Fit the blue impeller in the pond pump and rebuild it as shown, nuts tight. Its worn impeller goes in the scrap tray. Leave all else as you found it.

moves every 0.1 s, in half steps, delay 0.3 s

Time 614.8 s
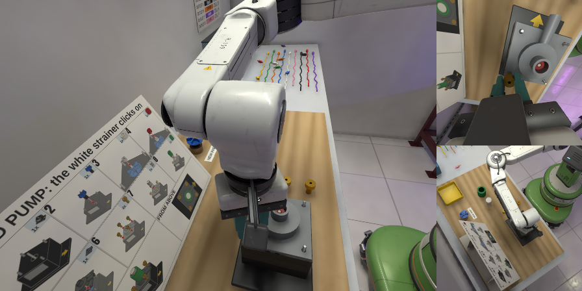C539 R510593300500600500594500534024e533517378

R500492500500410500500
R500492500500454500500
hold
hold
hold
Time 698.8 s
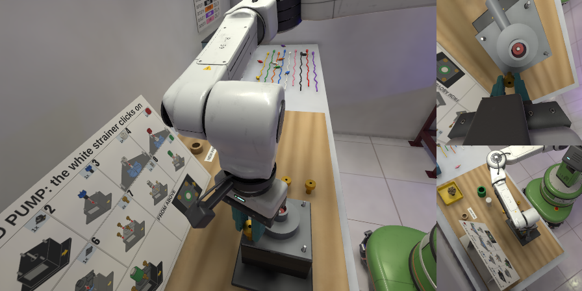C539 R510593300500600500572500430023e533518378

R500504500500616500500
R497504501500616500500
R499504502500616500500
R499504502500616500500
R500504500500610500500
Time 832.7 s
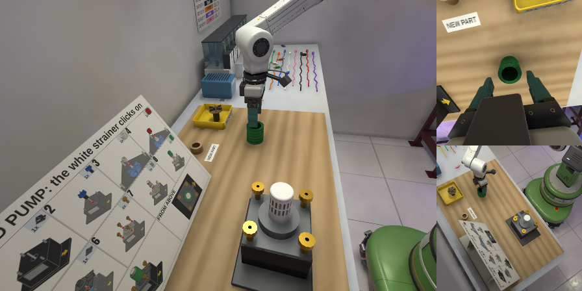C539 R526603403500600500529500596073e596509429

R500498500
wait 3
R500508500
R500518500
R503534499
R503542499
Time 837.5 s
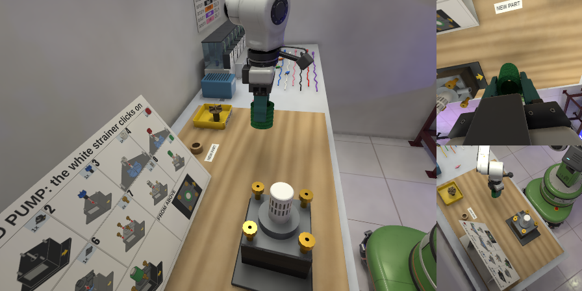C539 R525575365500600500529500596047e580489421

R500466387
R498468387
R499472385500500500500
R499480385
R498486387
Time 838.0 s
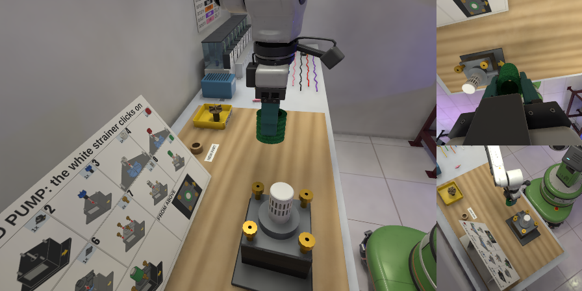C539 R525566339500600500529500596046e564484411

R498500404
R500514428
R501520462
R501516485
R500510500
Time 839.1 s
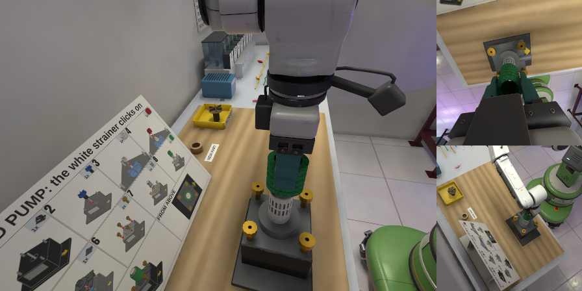C539 R525566308500600500529500596046e540485386

R501512498500500500510
R501506498500500500506
R500502500
hold
R500500500500498500500
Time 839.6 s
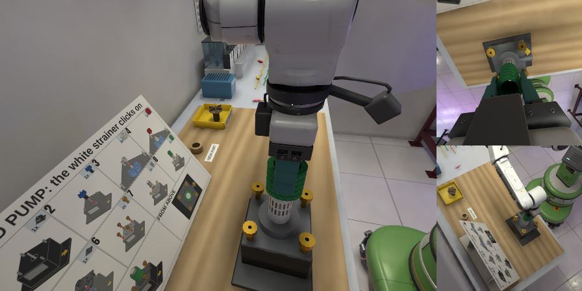C539 R525569308500600500529500596046e540486386

R500502500500484500500
R500504500500470500500
R500506500500462500500
R500506500500460500500
R500506500500460500500
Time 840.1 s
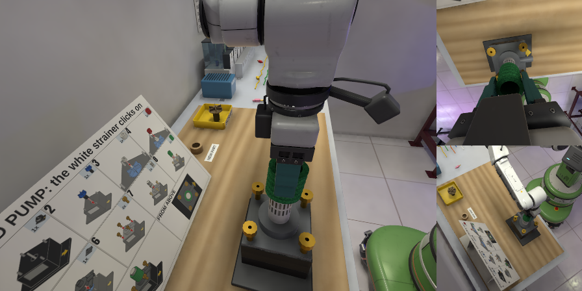C539 R524569308500600500521500598053e540487386

R499508502500460500500
R500508500500460500500
R502506501500462500500
R502506501500476500500
R500504500500492500496
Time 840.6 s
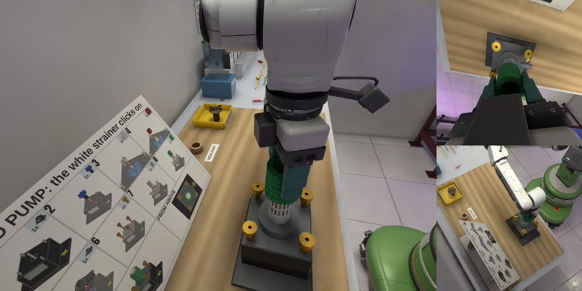C539 R524571308500600500486500599054e539489386

R500500500500498500508
R500498500500500500508
R502498501500500500508
hold
R500500500500500500508
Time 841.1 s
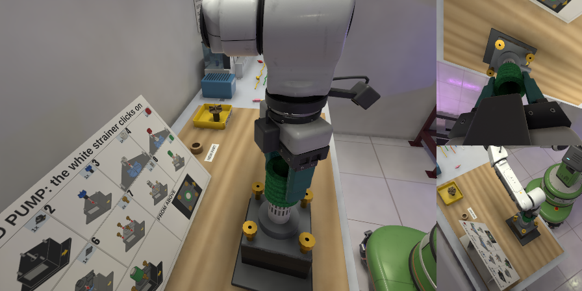C539 R524572308500600500472500596057e539491386

hold
R500500500500500500508
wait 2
R500512500
R500526500500500500508
R500540500
R500546500
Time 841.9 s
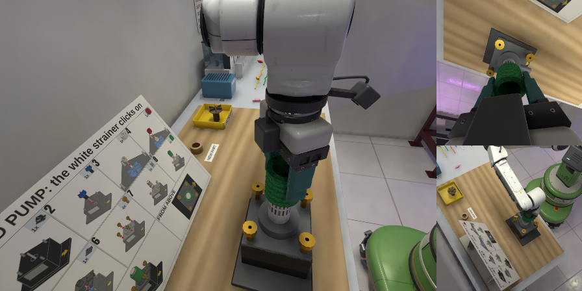C539 R524572308500600500472500596058e539491386

R503548499
R502544501
R502538501
R502530501
R502518501
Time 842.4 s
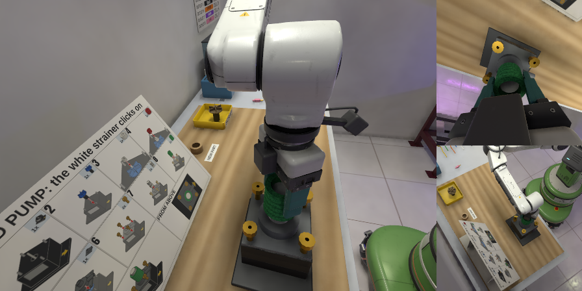C539 R524583308500600500472500596058e537497386

R502506501
hold
hold
R502502501500500500515
hold
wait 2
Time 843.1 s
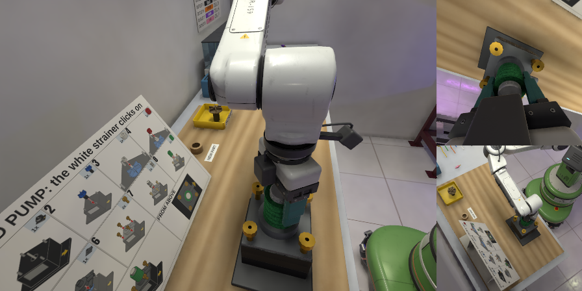C539 R524588308500600500472500596058e536501385

hold
hold
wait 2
R500480500
R500460500
R500440500
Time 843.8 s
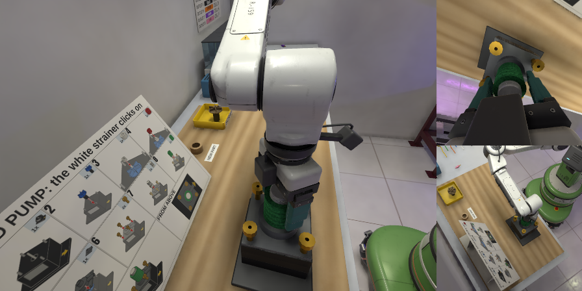C539 R525588308500600500472500596073e537501385

R501426503500502500521
R505416517500514500500
R508414537500526500500e538438535
R514426560500534500500e555442554
R518440581501536498500e571450568
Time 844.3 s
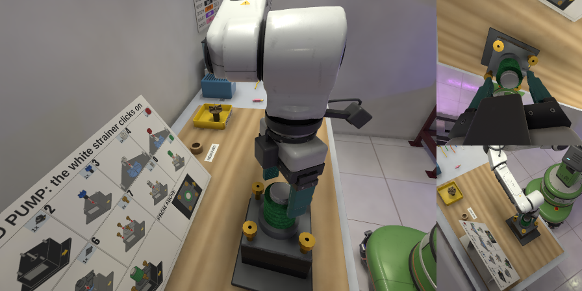C539 R525574309500600500473500596073e540491388

R521456595501536498500
R524468600500536500500
R525480602500536500500
R524492600500534500500e591520573
R519508579501528498500e568534558
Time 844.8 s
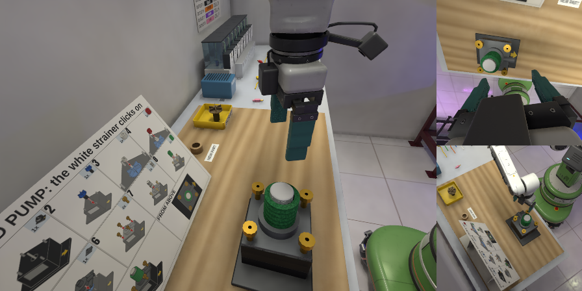C539 R529558328500600500504500600094e559479405

R513518553501520498500e543526534
R506514525503510499500e518510515
hold
R500500500
R500500500500500500500
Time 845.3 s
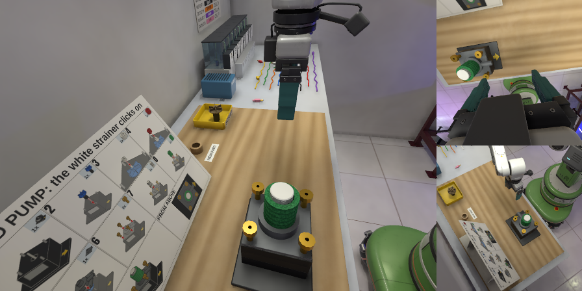C539 R534558347500600499527501596094e575483417

hold
hold
hold
hold
hold
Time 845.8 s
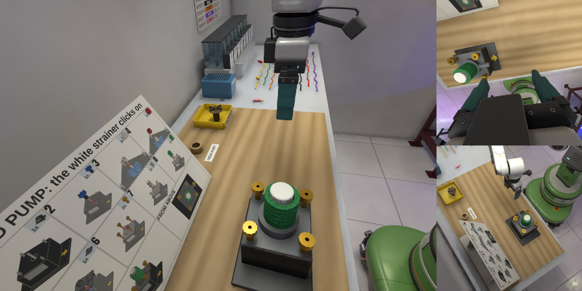C539 R534559348500600500529500596094e575483418

hold
hold
hold
hold
hold
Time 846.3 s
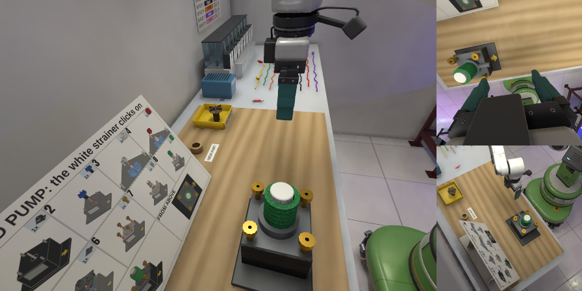C539 R534559348500600500529500596094e575483418

done
